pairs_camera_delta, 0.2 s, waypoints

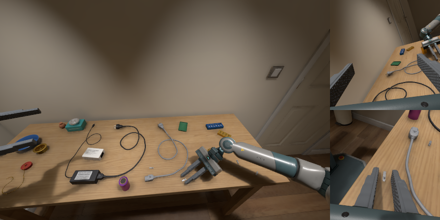R 103 337 605, -75 66 11, -39 -56 73, 26. L -469 56 433, 88 -23 41, 43 73 -53, 128. Base. Camera 1452, 0 -79 -61

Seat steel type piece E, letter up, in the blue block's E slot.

R: position x=+0 y=+1 z=+1 rotation rx=+0.1 ry=+0.1 rz=-0.1 grip=-26 | L: position x=+0 y=+0 z=+0 | base forward=+0 left=-1 turn_left=+0.0
